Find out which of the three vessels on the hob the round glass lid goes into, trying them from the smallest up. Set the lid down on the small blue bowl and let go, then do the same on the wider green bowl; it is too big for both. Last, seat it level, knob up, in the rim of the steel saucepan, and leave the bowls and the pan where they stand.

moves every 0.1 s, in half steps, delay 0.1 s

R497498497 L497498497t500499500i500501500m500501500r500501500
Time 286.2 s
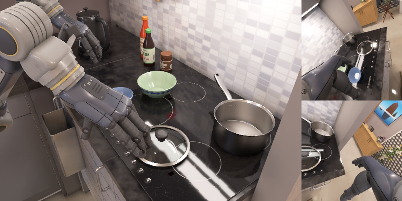C536 R479582332500600500598500480096t515488623i521606624m504606625r487607622l472604602e402584355 L438585427500600500402500519096t515512623i521394624m504394625r487393622l472396602e379593469

L508508491500500494500t500491501i500509501m500509500r500509500l500507504e490508496
L525522479498500487500t500488501i500513501m500512500r500512500l500509505e481522488
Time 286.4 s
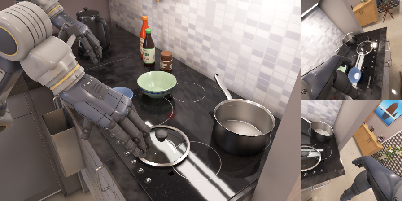C536 R479581332500600500598500480096t515488623i521606624m504606625r487607622l472604602e402584355 L439585426500600500402500519096t515511623i521396625m504395625r487394622l472396602e379592469

L535536470495500479500t500492501i500506501m500512500r500512500l501509504e483554468
L542544466494500471500t500494500i500505500m500505500r500505500l501504502e483588441
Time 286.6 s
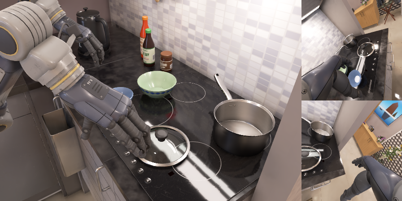C536 R479581332500600500598500480096t515488623i521606624m504606625r487607622l472604602e402584355 L443588424506600499402506519082t515502624i521406625m504404625r488404622l472403606e377594468

L548546462494500465500t500496500i500502500m500499500r500503500l500502501
L548546462493500464500t500485500i500508500m500502500
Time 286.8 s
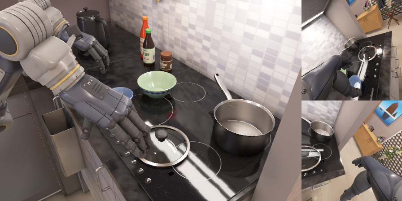C536 R479581332500600500598500480096t515488623i521606624m504606625r487607622l472604602e402584355 L448594420518598496404518519077t515499624i521407626m504407625r488407622l472405607e376604462

L544542464494500468500t500495500i500501500m500502500
L539538466496500472500t500503500
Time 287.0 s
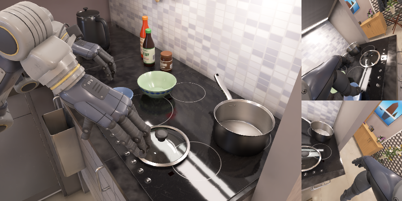C536 R479581332500600500598500480096t515488623i521606624m504606625r487607622l472604602e402584355 L454599416530595493407531519067t515492625i521411626m504407625r488408622l472406608e372616450

L538538467496500475500e484576337
L542534468496498478500
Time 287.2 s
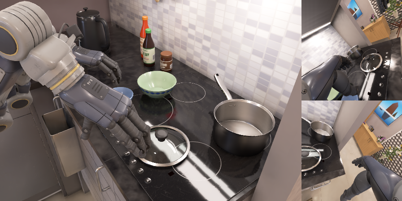C536 R479581332500600500598500480096t515488623i521606624m504606625r487607622l472604602e402584355 L459603412539592491410540518071t515495625i521409626m504408625r488408622l472407608e370625436

L542526468498498485500e515532359
L544520470499500486500e497508443
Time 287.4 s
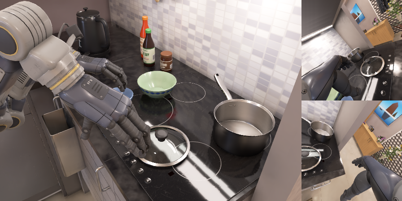C536 R479581332500600500598500480096t515488623i521606624m504606625r487607622l472604602e402584355 L464607409546588490413547517073t515497625i521409626m504408625r488408622l472407608e369632417

R497500500 L544520470499502489500
L544520470500500497500
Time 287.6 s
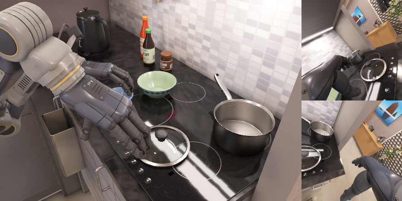C536 R479582332500600500598500480096t515488623i521606624m504606625r487607622l472604602e402584355 L470609406550586490416551517074t515497625i521409626m504408625r488408622l472407608e370633409

L548516465500500503500e570508396
L549514461500500506500e581494379
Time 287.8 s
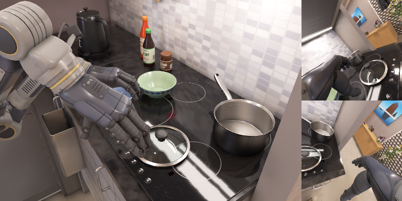C536 R478581333500600500598500480096t515488623i521606624m504606625r487607622l472604602e402584355 L475611403550586490416551517074t515497625i521409626m504408625r488408622l472407608e372634405

L549506464503500514500e597480385
L545498468504500522500e612466402
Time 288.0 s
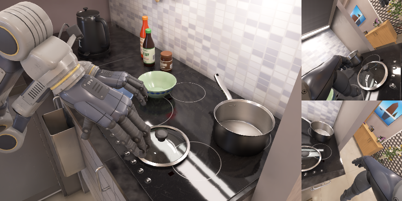C536 R479582332500600500598500480096t515488623i521606624m504606625r487607622l472604602e402584355 L481613398547588491414548517074t515497625i521409626m504408625r488408622l472407608e381634392

L544490475505500527500
L544490475506500529500
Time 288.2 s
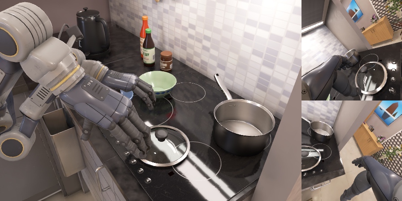C536 R479582332500600500598500480096t515488623i521606624m504606625r487607622l472604602e402584355 L486613395538592492410539518074t515497625i521409626m504409625r488408622l472407608e393630380

L544490475506500532500
L543492474507500534500
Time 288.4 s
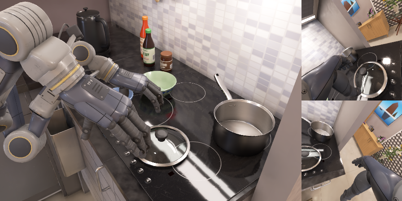C536 R479582332500600500598500480096t515488623i521606624m504606625r487607622l472604602e402584355 L491612393527596494406527519074t515497625i521409626m504409625r488408622l472407608e405624373

L543496474509500532500
L544506473507500528500
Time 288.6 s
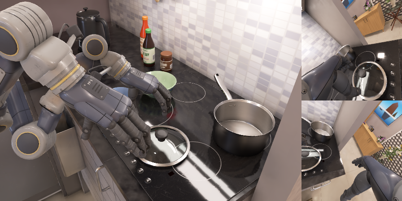C536 R479582332500600500598500480096t515488623i521606624m504606625r487607622l472604602e402584355 L495612390514599497403514519074t515497625i521409626m504409625r488408622l472407608e415618370

L540520477504500522500
L526532483502500513500
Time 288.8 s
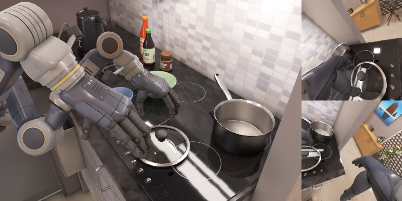C536 R479582332500600500598500480096t515488623i521606624m504606625r487607622l472604602e402584355 L500613387503600499402503520074t515497625i521409626m504409625r488408622l472407608e421612368

L512534490
L501518496
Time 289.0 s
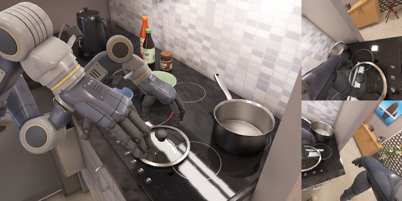C536 R479582332500600500598500480096t515488623i521606624m504606625r487607622l472604602e402584355 L503617386499600500402499520074t515497625i521409626m504409625r488408622l472407608e423611368

hold
L497498497
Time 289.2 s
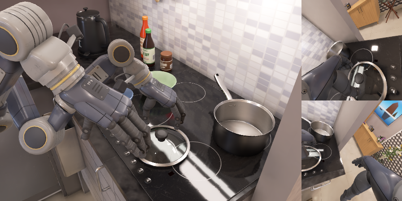C536 R479582332500600500598500480096t515488623i521606624m504606625r487607622l472604602e402584355 L503619386499600500402499520074t515497625i521409626m504409625r488408622l472407608e422612369

hold
hold
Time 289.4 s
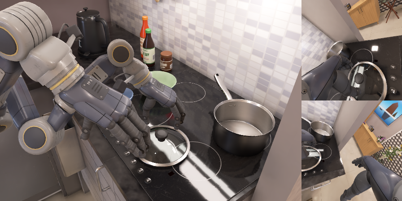C536 R479582332500600500598500480096t515488623i521606624m504606625r487607622l472604602e402584355 L503619386500600500402500520074t515497625i521409626m504409625r488408622l472407608e422612369

hold
L496498499
L496496499
hold
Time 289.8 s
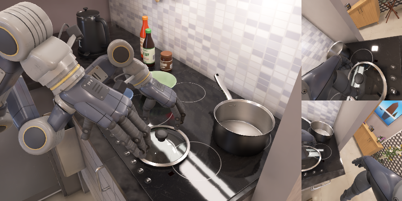C536 R479582332500600500598500480096t515488623i521606624m504606625r487607622l472604602e402584355 L503619386500600500402500520074t515497625i521409626m504409625r488408622l472407608e422612369

hold
hold
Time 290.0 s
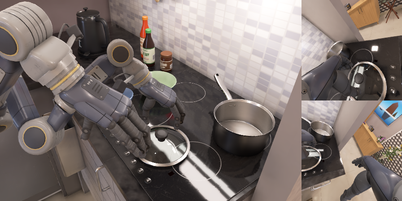C536 R479582332500600500598500480096t515488623i521606624m504606625r487607622l472604602e402584355 L503618386500600500402500520074t515497625i521409626m504409625r488408622l472407608e422612369

L497516497t500494500i500506500m500507500r500507500l500506501
L497532497t500489500i500511500m500512500r500512500l500511501
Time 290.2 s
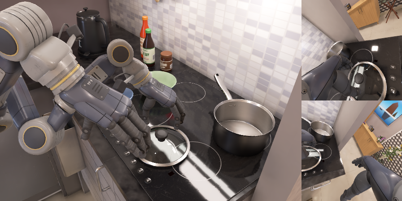C536 R479582332500600500598500480096t515488623i521606624m504606625r487607622l472604602e402584355 L503619386500600500402500520073t515497625i521409626m504409625r488408622l472407608e422612369

L497540500t500489500i500511500m500512500r500512500l500512501
L497538500t500490500i500511500m500512500r500512500l500513500e480514501
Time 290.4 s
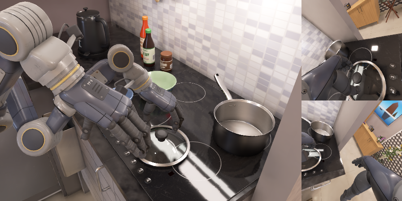C536 R479582332500600500598500480096t515488623i521606624m504606625r487607622l472604602e402584355 L503623386500600500402500520057t515490625i521417626m504418625r488417622l472416609e420614369

L497532500t500490500i500512500m500512500r500512500l500513500
L497520497t500491500i500513500m500512500r500512500l500511500
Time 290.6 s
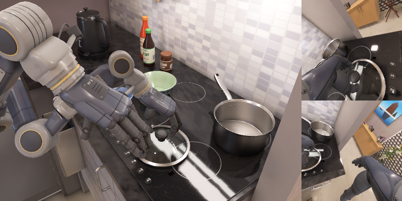C536 R479582332500600500598500480096t515488623i521606624m504606625r487607622l472604602e402584355 L503628386500600500402500520045t515484625i521424626m504425625r488424622l472424609e418616370

L497510497t500490500i500506500m500505500r500505500l500505500
Lt500495499i500504499m500502499r500504500l500503500
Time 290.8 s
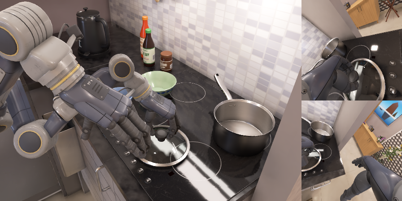C536 R479582332500600500598500480096t515488623i521606624m504606625r487607622l472604602e402584355 L503629386500600500402500520036t515481625i521430626m504430626r488432622l472431609e416617370

Lt502480495i500510497m500505498
Lt503467488i499518494m500509496
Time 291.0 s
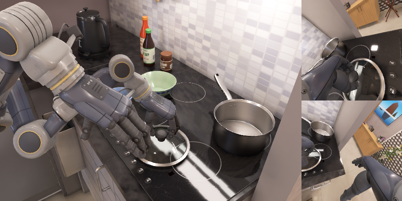C536 R479582332500600500598500480096t515488623i521606624m504606625r487607622l472604602e402584355 L503630386500600500402500520035t515480625i521430626m504430626r488433622l472432609e416617370

Lt504464487i499520494m501511496r500501500
Lt504463486i499523493m501514496r500502500l501502500
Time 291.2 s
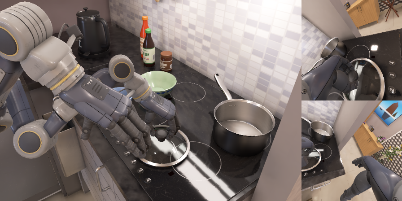C536 R479582332500600500598500480096t515488623i521606624m504606625r487607622l472604602e402584355 L503630386500600500402500520032t515477624i521430625m504430625r488435622l472433609e416617370

Lt504464487r500503500l501503500
Lr500503500
Lt504465487
Lt503466487i498521493
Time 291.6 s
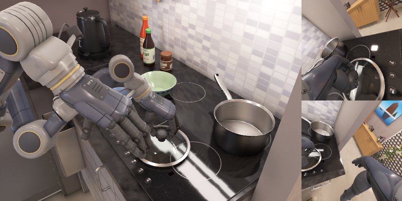C536 R479582332500600500598500480096t515488623i521606624m504606625r487607622l472604602e402584355 L503630386500600500402500520032t515477624i522431626m504430626r488438622l473436609e416617370

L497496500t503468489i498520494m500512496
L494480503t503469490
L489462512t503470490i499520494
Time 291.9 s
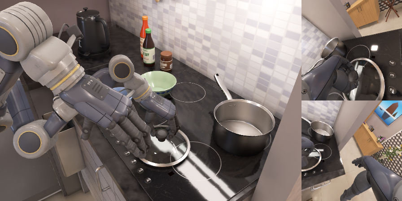C536 R479582332500600500598500480096t515488623i521606624m504606625r487607622l472604602e402584355 L503630386500600500402500520032t515477624i521430626m504430626r488438622l473436609e416617370

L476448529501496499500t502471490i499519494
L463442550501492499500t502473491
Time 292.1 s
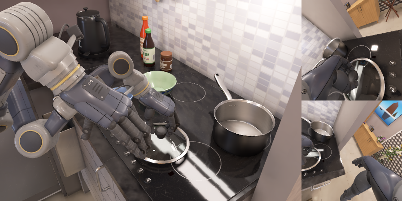C536 R479582332500600500598500480096t515488623i521606624m504606625r487607622l472604602e402584355 L502626387500600500402500520031t516477624i521431626m503430626r488438622l473436609e418616370

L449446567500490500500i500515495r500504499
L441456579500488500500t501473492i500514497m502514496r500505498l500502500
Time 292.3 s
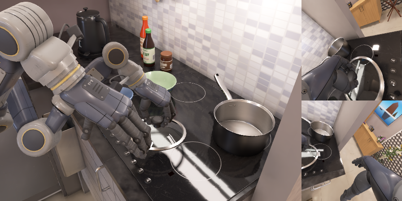C536 R479582332500600500598500480096t515488623i521606624m504606625r487607622l472604602e402584355 L498620393500600500401500517027t516475624i520435624m503431626r487438622l473436609e419615370

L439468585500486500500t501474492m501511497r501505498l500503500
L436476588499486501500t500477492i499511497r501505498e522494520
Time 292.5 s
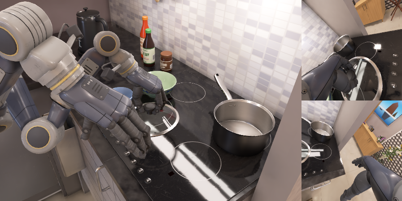C536 R479582332500600500598500480096t515488623i521606624m504606625r487607622l472604602e402584355 L492615401501600500401501512022t517473623i521437624m504434625r487439621l473436609e421615373

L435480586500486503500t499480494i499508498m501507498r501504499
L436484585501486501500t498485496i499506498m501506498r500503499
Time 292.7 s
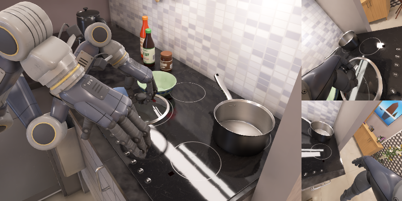C536 R479582332500600500598500480096t515488623i521606624m504606625r487607622l472604602e402584355 L485613411501600499400501507022t517473624i521438625m504434625r488440621l473438609e423614375

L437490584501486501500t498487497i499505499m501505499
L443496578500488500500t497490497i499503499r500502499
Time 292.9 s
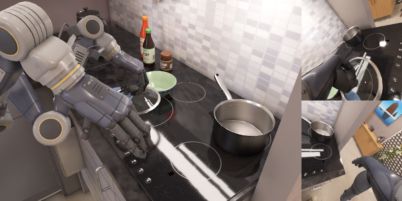C536 R479582332500600500598500480096t515488623i521606624m504606625r487607622l472604602e402584355 L478612421500600500400500501023t517474624i521438625m504434625r487439621l473439609e426614379

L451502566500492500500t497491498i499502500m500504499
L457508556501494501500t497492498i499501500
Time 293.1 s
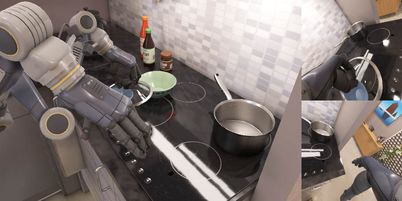C536 R479582332500600500598500480096t515488623i521606624m504606625r487607622l472604602e402584355 L472611430500600500400500497023t516474624i521437625m504434625r487440621l473439609e428614383

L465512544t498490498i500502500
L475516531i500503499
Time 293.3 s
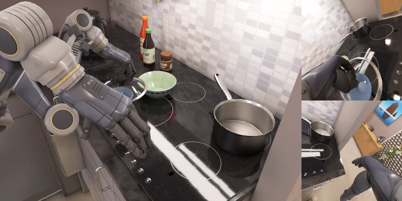C536 R479582332500600500598500480096t515488623i521606624m504606625r487607622l472604602e402584355 L468613437500600500400500494024t515475624i521437625m504434625r487439621l473439609e429615387

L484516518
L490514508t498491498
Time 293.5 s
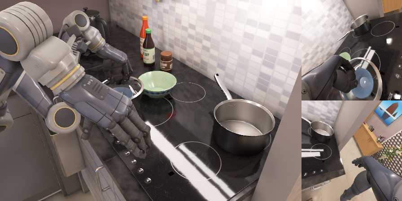C536 R479582332500600500598500480096t515488623i521606624m504606625r487607622l472604602e402584355 L465615440500600500400500494024t515475624i521437625m504434625r487439621l473439609e428616389

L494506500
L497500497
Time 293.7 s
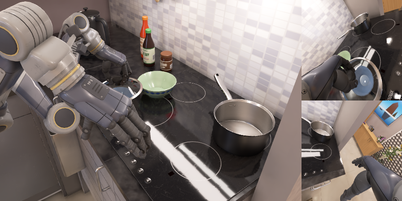C536 R479582332500600500598500480096t515488623i521606624m504606625r487607622l472604602e402584355 L464617442500600500400500494024t515475624i521437625m504434625r487439621l473439609e427617390

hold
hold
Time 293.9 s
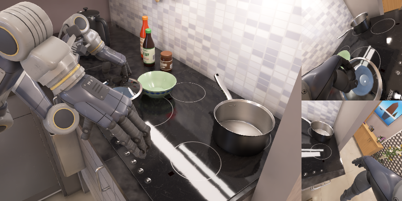C536 R479582332500600500598500480096t515488623i521606624m504606625r487607622l472604602e402584355 L464617442500600500400500494024t515475624i521437625m504434625r487439621l473439609e426617390

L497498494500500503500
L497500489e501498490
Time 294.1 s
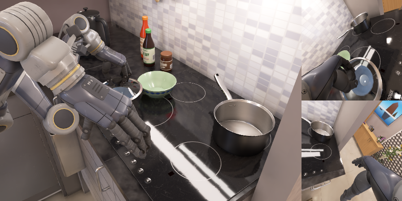C536 R479582332500600500598500480096t515488623i521606624m504606625r487607622l472604602e402584355 L464617441499600500400499494024t515475624i521437625m504434625r487439621l473439609e426617390

L495502487500500503500
L495504490499500504500
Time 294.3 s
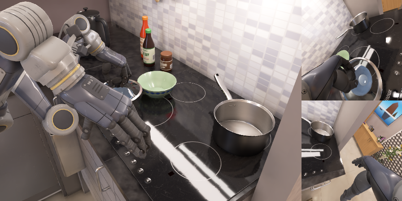C536 R479582332500600500598500480096t515488623i521606624m504606625r487607622l472604602e402584355 L464618440498600500400498494024t515475624i521437625m504434625r487439621l473439609e426617389

L495504493500500503500
L496502496
